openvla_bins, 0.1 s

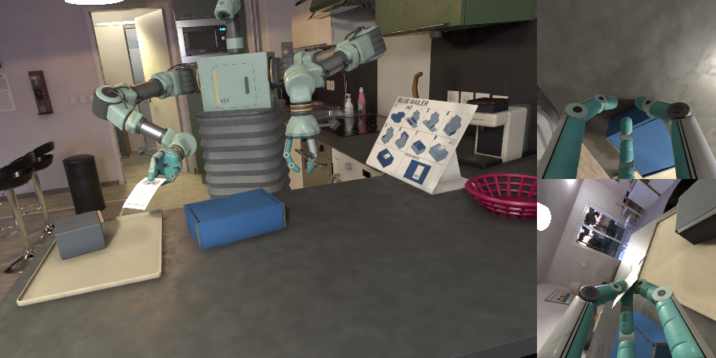R -321 3 1049, -15 48 -86, 17 87 46, 0, tips 0 -8 147, 6 4 146, -6 4 146. L 106 -35 1082, 10 96 27, 40 21 -89, 30, tips 0 23 147, 20 -12 146, -20 -12 147. Base. Camera 451, -9 -95 -30

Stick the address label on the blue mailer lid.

147 126 129 126 107 122 0 128 128 128 128 128 128 128 128 128 121 130 125 128 128 128 53 128 128 128 128 128 128 128 128 128 128 128 128
